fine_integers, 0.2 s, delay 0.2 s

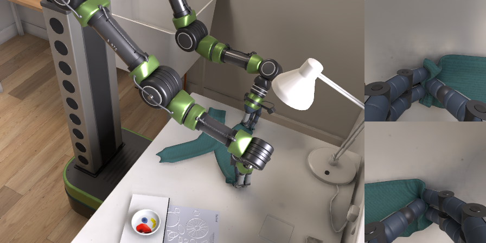R 657 -183 128, 0 0 -100, 63 -78 0, 0, tips 0 -8 146, 12 6 147, -12 5 148. L 585 98 129, 0 0 -100, -24 -97 0, 0, tips 0 9 146, 12 -6 148, -12 -6 148. Base. Camera 821 -1005 1191, -31 64 -70, 88 47 5
65652,-18254,12807,29590,10474,49,0,0,-838,14609,1152,571,14714,-1151,538,14795,58486,9791,12871,31144,-3848,17,0,0,853,14629,1152,-591,14831,-1151,-581,14827,0,0,0

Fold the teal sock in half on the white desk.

65682,-18223,16728,29671,9792,319,22,0,1259,13478,1152,-1114,13932,-1151,-1374,13866,58499,9842,16743,31173,-3844,-15,57,0,-1563,13198,1151,1508,13675,-1152,1426,13669,0,-1,0
